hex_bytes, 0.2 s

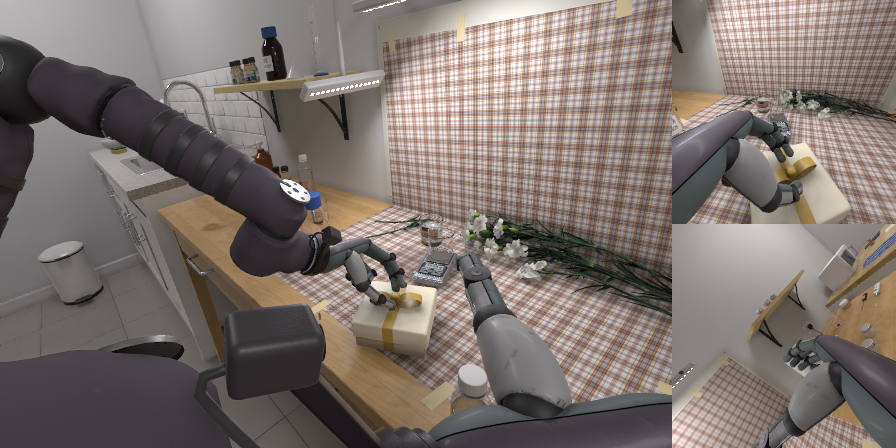R 133 138 174, 49 -2 87, 87 -2 -49, 114, tips 15 -24 137, 21 109 141, 4 109 141, -13 110 136, -28 111 118. L 52 374 498, 61 78 -18, -40 11 -91, 34, tips 15 -17 140, 24 -66 140, 6 -66 141, -9 -32 69, -22 -32 61. Camera 451, -5 42 91, 99 13 0

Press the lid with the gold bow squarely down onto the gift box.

8008008008008008000008008008008008008008008008008008008008008008008517EA738800800800A3B80181E8008007E18018007DD80280080280F7FD7FF80D
